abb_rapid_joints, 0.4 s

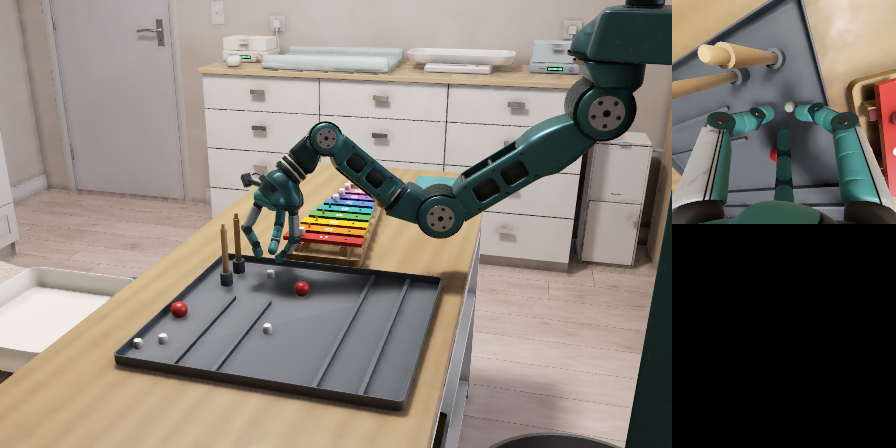R joints -24 47 82 23 -82 158, 604 297 841, 12 16 -98, -59 -78 -20, 30, tips 0 -23 152, 20 12 152, -21 12 153. Torso joints 491. Base. Camera -135 1293 1366, 48 -80 -35, -86 -51 0
MoveAbsJ [-24.0,46.8,81.8,22.7,-81.5,157.9], vmax, fine, tool0;
g_MoveTo 30.1;
Set_thumb [0.0,-22.5,152.2];
Set_index [20.4,11.8,152.4];
Set_middle [-20.8,12.0,152.6];
Set_torso [490.8];
Set_base [0.0,0.0,0.0];

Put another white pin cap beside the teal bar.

MoveAbsJ [-27.3,52.7,70.7,11.6,-84.2,164.7], vmax, fine, tool0;
g_MoveTo 28.4;
Set_thumb [0.0,-21.5,152.1];
Set_index [19.5,11.8,152.7];
Set_middle [-19.9,11.0,152.7];
